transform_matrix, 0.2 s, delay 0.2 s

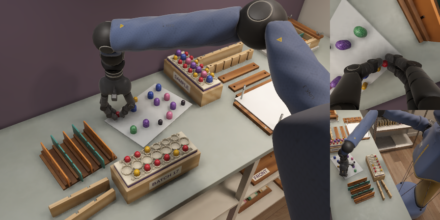R 830 221 35, 0 0 -100, 16 99 0, 7, tips 0 -17 177, 15 9 178, -15 16 179. Camera -24 235 866, 70 -16 -69, -18 -98 4
matrix: -0.987 0.163 -0.004 0.830 0.163 0.987 -0.001 0.221 0.004 -0.001 -1.000 0.035; gripper: 0.007; thumb: 0.000 -0.017 0.177; index: 0.015 0.009 0.178; middle: -0.015 0.016 0.179

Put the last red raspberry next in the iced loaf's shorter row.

matrix: -0.987 0.158 -0.005 0.830 0.158 0.987 0.000 0.221 0.005 -0.001 -1.000 0.051; gripper: 0.000; thumb: 0.000 -0.013 0.176; index: 0.015 0.009 0.177; middle: -0.015 0.013 0.177
